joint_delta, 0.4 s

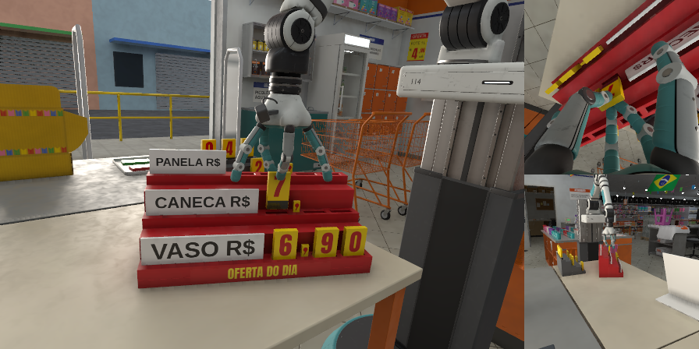R joints 3 43 104 0 33 106, 580 -27 184, 0 0 -100, -32 -95 1, 7, tips 0 -12 146, 89 -29 145, 6 10 146, -7 10 146, -89 -29 145. Torso joints 857. Base. Camera 924 474 338, -50 -82 -26, -86 51 6

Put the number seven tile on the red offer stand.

R504502502512494483505t500526480i500500500m491477483r509477483l500500500 B500500500
